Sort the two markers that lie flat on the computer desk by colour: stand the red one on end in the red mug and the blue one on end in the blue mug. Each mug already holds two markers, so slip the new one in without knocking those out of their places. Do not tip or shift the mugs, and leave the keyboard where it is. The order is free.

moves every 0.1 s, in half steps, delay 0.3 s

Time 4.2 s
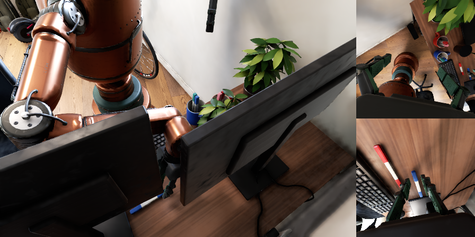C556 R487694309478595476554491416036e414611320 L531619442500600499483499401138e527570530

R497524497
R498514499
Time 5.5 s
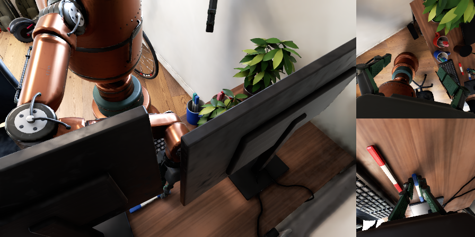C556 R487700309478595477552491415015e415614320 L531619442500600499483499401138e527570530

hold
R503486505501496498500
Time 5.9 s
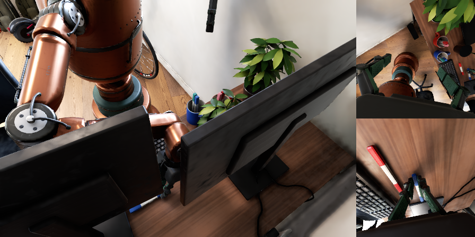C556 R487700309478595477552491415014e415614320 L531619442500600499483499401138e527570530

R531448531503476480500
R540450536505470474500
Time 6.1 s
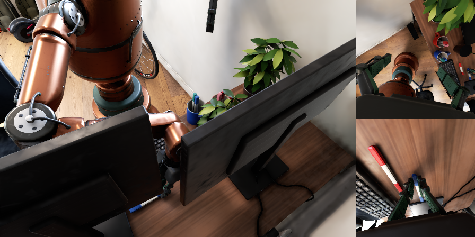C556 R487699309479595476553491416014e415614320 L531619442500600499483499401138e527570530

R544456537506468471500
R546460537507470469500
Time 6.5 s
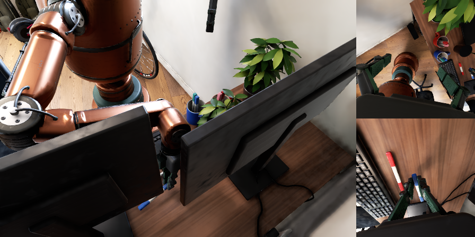C556 R493690314495597476564485425014e410607319 L531619442500600499483499401138e527570530

R543466539508472465500
R539466540508474463500
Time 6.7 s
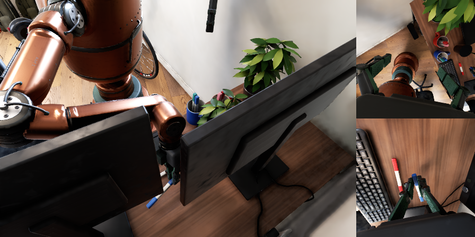C556 R497687317506597478569480431014e407603319 L531619442500600499483499401138e527570530

R534468542510474463500
R527468545511476466500
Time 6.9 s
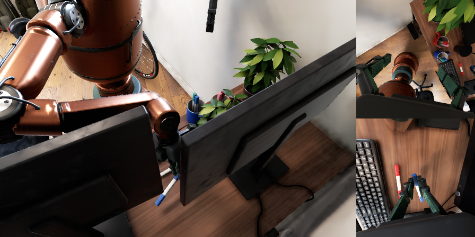C556 R501684321518596481572473436014e404598319 L531619442500600499483499401138e527570530

R520470547515478467500
R512474549519480470500
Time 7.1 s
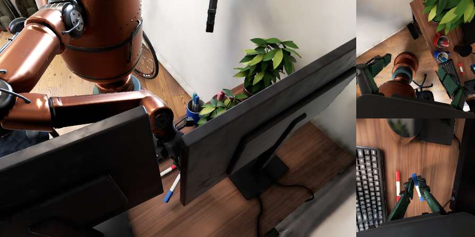C556 R505681324531594485574466442014e401593320 L531619442500600499483499401138e527570530

R501476550522482473500
R492478554525484476500
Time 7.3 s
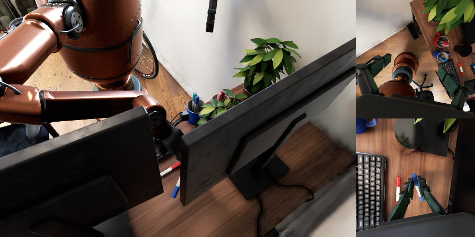C556 R507678328541591491574461446014e398586321 L531619442500600499483499401138e527570530

R481478555529488479500
R474476557534490482500
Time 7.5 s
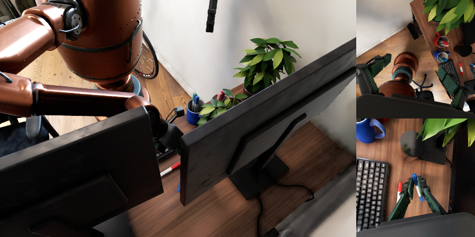C556 R508676333550587498574457448014e397577323 L531619442500600499483499401138e527570530

R470472558537494485500
R470468558541496488500
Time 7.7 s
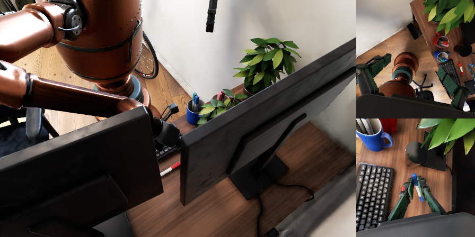C556 R508674338556582507573455448014e398568326 L531619442500600499483499401138e527570530

R473464559544500491500
R478460558545500494500
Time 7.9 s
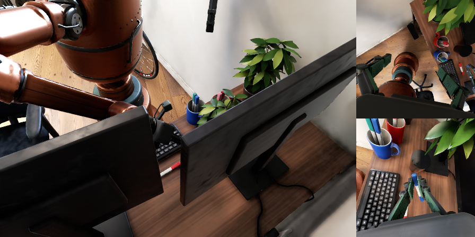C556 R505672343560578517572457446014e398563329 L531619442500600499483499401138e527570530

R484454558545500494500
R492448558543500493500
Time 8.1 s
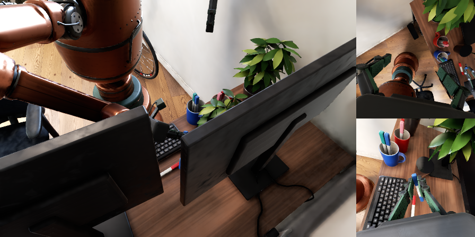C556 R503668348563573528571461441014e396560330 L531619442500600499483499401138e527570530

R501442558543500493500
R508438560543498493500
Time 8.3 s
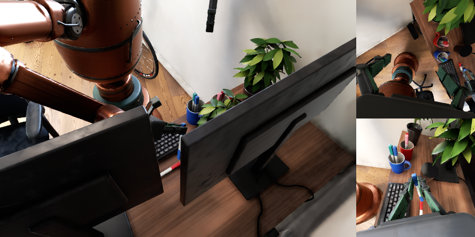C556 R501665353564567537570468436014e397556332 L531619442500600499483499401138e527570530

R516436562545496494500
R523434568545492494500e508520488
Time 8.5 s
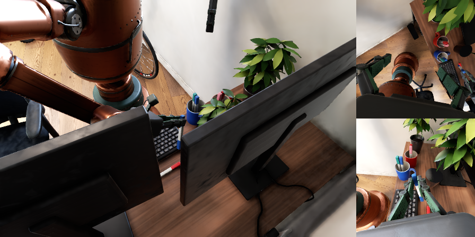C556 R500660359566560546569476432014e399553334 L531619442500600499483499401138e527570530

R528438572541490493500
R532456571533490492500
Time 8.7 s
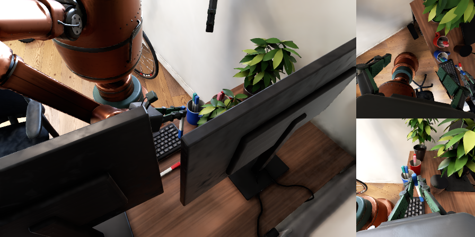C556 R501654364567552553569484429014e399552334 L531619442500600499483499401138e527570530

R533476563524492494500
R524494540
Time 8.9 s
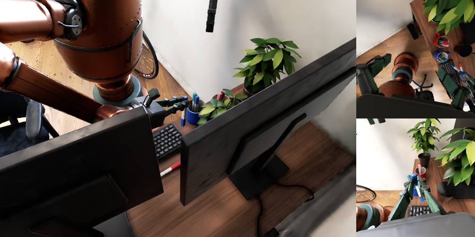C556 R504648370566542562570493429014e399554334 L531619442500600499483499401138e527570530

R514500518
hold
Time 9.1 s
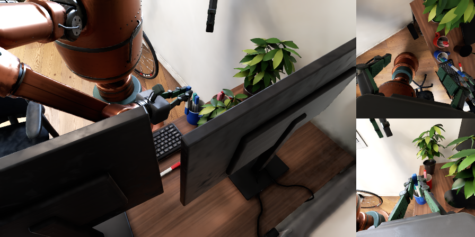C556 R507645377565534568573498431014e400558331 L531619442500600499483499401138e527570530

hold
hold
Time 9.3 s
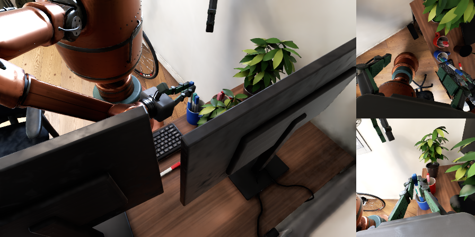C556 R509644380564531570573500432014e399565328 L531619441500600499483499401138e527570530

hold
R506506508
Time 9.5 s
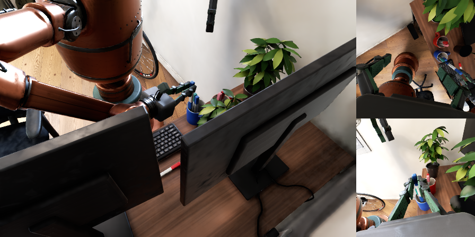C556 R509644381565531570573500432014e398567327 L531619442500600499483499401138e527570530

R512512516499498498500
R514520516
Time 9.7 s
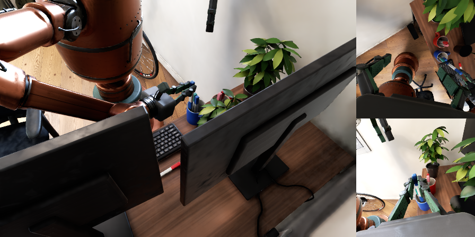C556 R509644381565531570573500432014e398567327 L531619442500600499483499401138e527570530

R509524511
R505534505
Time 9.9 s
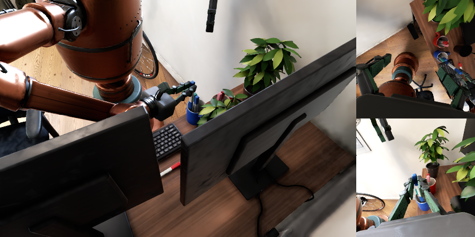C556 R510645381564531570574500432014e398567327 L531619442500600499483499401138e527570530

R501544502
R500558500
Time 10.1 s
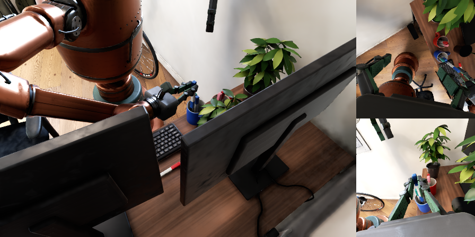C556 R511647383564531570574499433014e397574324 L531619442500600499483499401138e527570530

R500568500
R500572500
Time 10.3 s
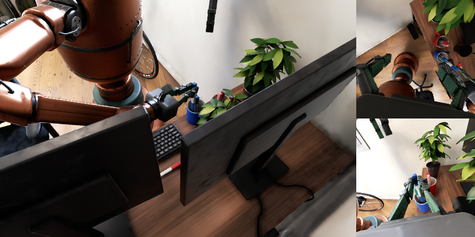C556 R512650383564531570574499433014e396580323 L531619442500600499483499401138e527570530

R499570502498500499500
R499560502
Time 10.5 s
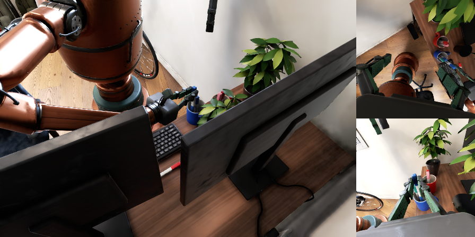C556 R512656383564531570574499433014e395587321 L531619442500600499483499401138e527570530

R499548502
R500532500
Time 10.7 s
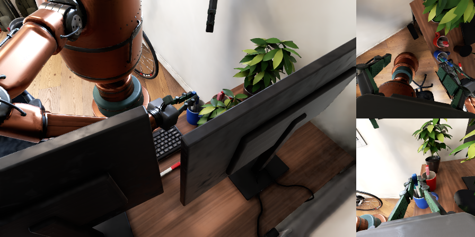C556 R512662383564530570574499433014e394595320 L531619442500600499483499401138e527570530

R500520500
R498512499
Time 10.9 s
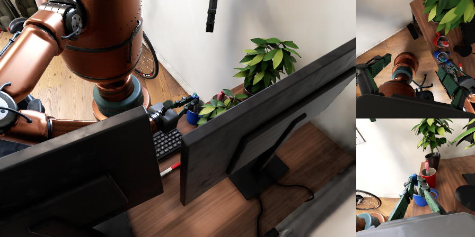C556 R512668383564531570574498433014e395601320 L531619442500600499483499401138e527570530

hold
hold
